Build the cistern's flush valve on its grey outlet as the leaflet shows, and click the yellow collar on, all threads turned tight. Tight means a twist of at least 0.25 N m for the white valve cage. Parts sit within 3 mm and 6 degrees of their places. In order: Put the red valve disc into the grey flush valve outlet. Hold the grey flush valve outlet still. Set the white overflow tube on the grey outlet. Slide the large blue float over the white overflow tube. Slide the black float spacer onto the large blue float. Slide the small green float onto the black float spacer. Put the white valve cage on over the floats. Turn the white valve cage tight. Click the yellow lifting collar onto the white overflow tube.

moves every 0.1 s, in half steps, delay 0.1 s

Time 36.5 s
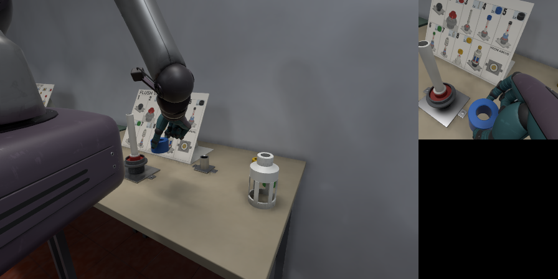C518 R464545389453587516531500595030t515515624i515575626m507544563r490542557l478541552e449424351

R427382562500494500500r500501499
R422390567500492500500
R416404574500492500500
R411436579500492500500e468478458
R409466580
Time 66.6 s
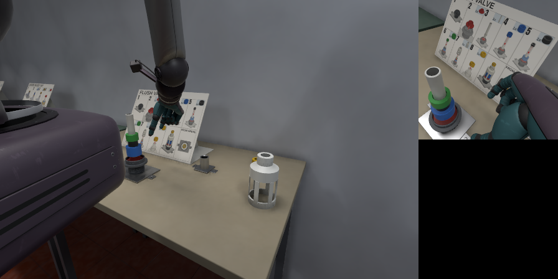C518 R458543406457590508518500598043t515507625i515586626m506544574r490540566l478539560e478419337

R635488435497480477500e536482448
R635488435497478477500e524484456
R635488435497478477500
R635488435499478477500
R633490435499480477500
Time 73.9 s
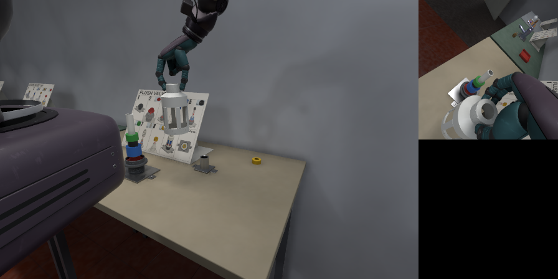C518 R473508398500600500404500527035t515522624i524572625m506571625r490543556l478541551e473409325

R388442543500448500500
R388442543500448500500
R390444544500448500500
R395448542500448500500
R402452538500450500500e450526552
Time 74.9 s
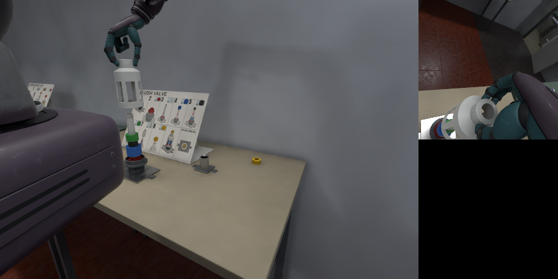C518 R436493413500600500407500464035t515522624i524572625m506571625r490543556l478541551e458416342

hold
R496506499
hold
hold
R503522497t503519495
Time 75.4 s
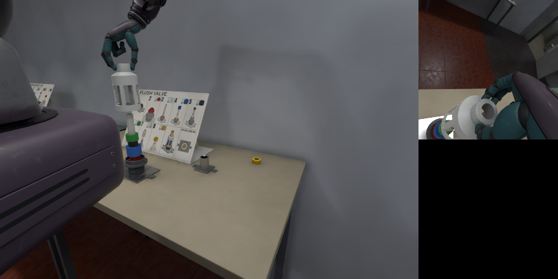C518 R434495414500600500408500460035t515522624i524572625m506571625r490543556l478541551e455419345

R505548497500500502500
R505586497e496524526
R505612497499500504500e488534534
R501624496e488540538
R500620498e493542540
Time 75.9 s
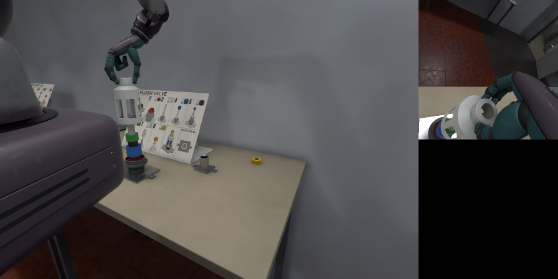C518 R434508414499600499408498460035t516522624i524572625m506571625r490543556l478541551e454421348

R500600498
R502578498
R501560496
R501554496
R501560496
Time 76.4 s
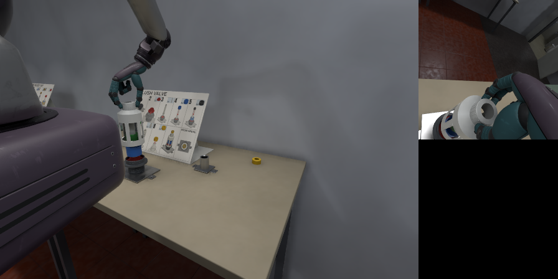C518 R434526414498600499408498460035t516522624i524572625m506571625r490543556l478541551e453428354

R500568498
R500564498
R500556498t501519495
R500544498502500498500
R500534498503500497500
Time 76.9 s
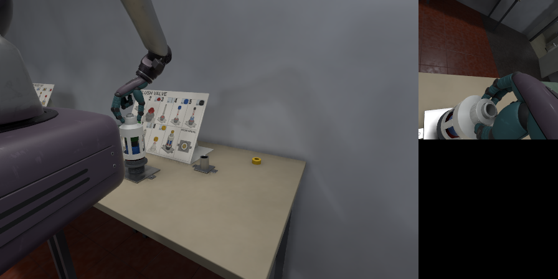C518 R434537414498600499408498460035t516522624i524572625m506571625r490543556l478541551e453434358

R501522496
hold
R501506496
R503504497
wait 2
R503504497500524498500t502524493i498486496m500488496e510488492
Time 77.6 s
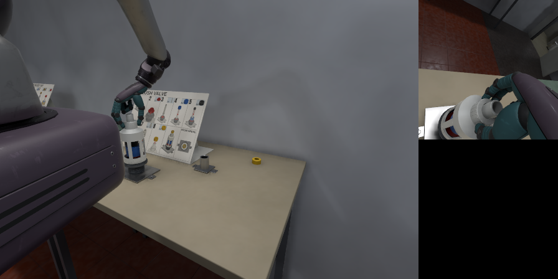C518 R434541414499600500408499460035t515523624i524573626m506572625r490543556l478541551e453436359

R503504497500550498500t502526492i498485496
R503504497500586500500
R503504497500612500500m499487496
R503504497500632500500
R503504497500640500500e501430439
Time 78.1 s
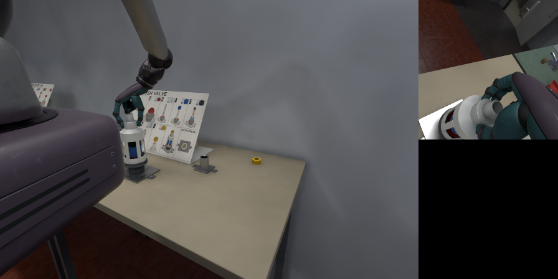C518 R434541414500600500400500504034t514522624i524572625m506571625r490543556l478541551e454430355

R502504498500644500500t505527492m500488496
R505504497500640500500
R505504497500620500500
R505504495500594500500e515474468
R503504495498574500500
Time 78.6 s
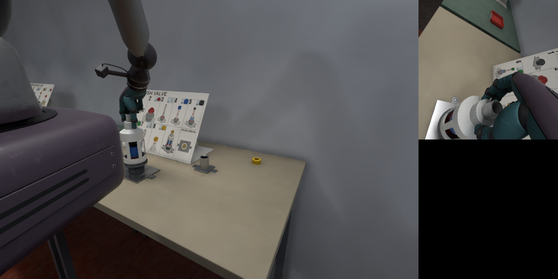C518 R434541414500600501435499576034t515521624i524571625m506570625r490543556l478541551e454418344

R503504495498566500500e452486485
R501506494498566500500
R501506494498574500500
R501504496500584500500
R503504497500594500500
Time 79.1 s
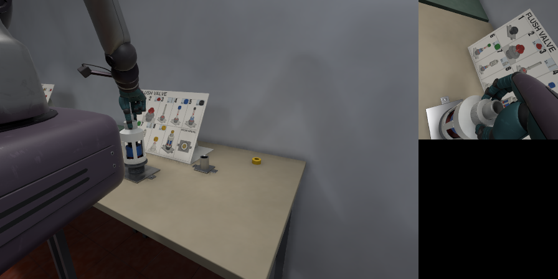C518 R434541414500600500483500599034t514522624i524571625m506571625r490543556l478541551e444415341

R501504496500608498500
R501504496500622498500e303562453
R498504498500632498500
R498504498502638498500
R498504498502642498500
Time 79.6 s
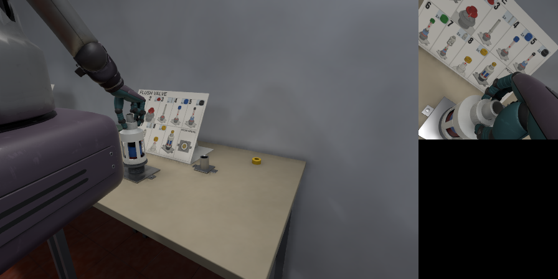C518 R434541413499600499556501583034t515522624i524571625m506570624r490543556l478541551e408422334

R498504498502644498500
R498504500500644498500
R500504500500644500500
R500504500500642500500
R500504500500638500500
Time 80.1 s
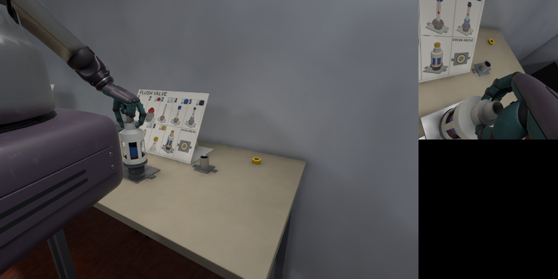C518 R434541413500600501600500502034t514522624i524571625m506570625r490543556l478541551e393439336

R500504500498622500500
R500504500498600502500t505520495i498491498m500492497
R502502498498566502500t501506499i500497499m500497499
Rt500498500i500501500m500501500
R502502498t500497500i500503500m500503500
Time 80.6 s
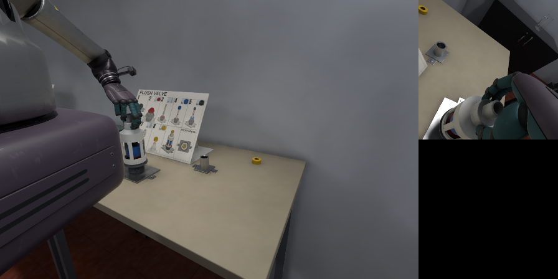C518 R434541414500600500578500437036t513521624i524572625m506572625r490543556l478541551e398451350

Rt501494500i500505500m500505500
Rt502493500i500508500m500507500r500497503l501498503
Rt502495500i500505500r500498506l501498505
Rt501499500r500499505l500499504
Rr500500503l500500502
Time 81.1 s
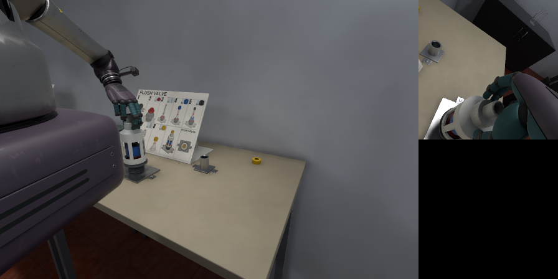C518 R434541414500600500575500434051t514514624i524579625m506579625r490540559l479540554e399452351

Rr500500502l500500502
Rr500500502
Rr500500502
Rr500500502l500500502
Rr500500502
Rr500500502
R500502498500494500500l501500501
R500502498500474500500
R500502498500446500500
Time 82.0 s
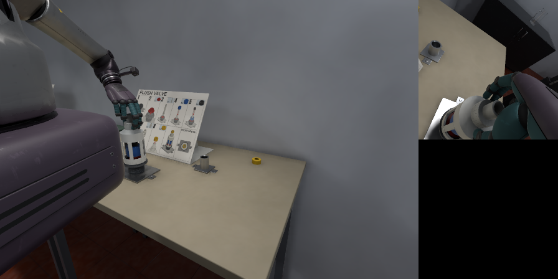C518 R434541414500600500576500434050t515514624i524579625m506580625r490540565l478539559e399452351

R501500496502408500500
R503500497502378500500
R503500495500360498500
R501500494500352498500
R501500494500348498500
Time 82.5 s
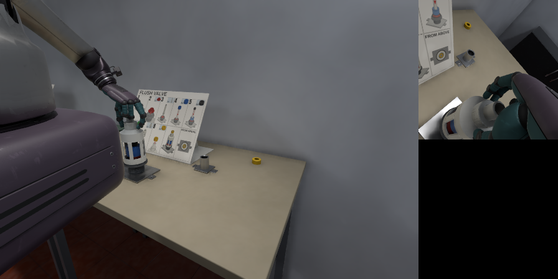C518 R434542414499600500599501488050t515514624i524579625m506580625r490540566l479539559e393443340

R499500496500346498500
R499500494500346500500
R499502496502348500500
R501502496502360500500
R501500496504370501500
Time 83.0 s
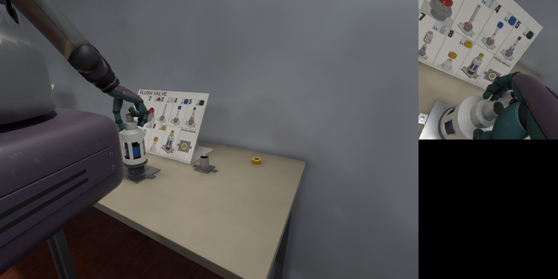C518 R434542414500600499569501572050t515514624i524579625m506580625r490540566l479539559e402426333

R498496498504386501500e674448538
R498496498503402503500e669464533
R498496500502416502500
R500498498502424502500e663490523
R502496500502428502500e654500517
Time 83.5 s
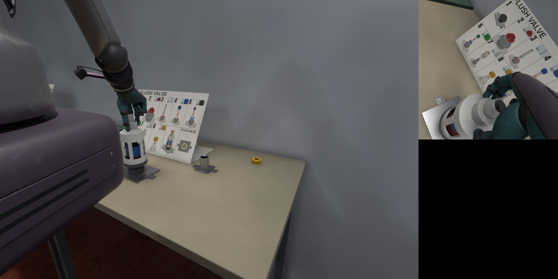C518 R434542413501600499490501600050t515514624i524579625m506580625r490540566l479539559e433416340

R503494503502426502500e607508515
R503496503502424502500e548514517
R504500499500422500500e506520522
R503502497498414500500
R503502497498394500500
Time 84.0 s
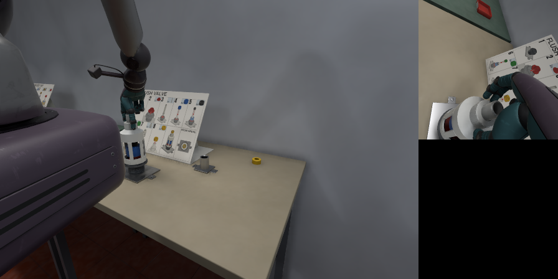C518 R434541414500600501443499582050t515514624i524579625m506580625r490540566l479539559e451417343

R503502497498374500500
R505504495498358500500
R505504495498352500500
R505502495498348500500
R505502497500348500500
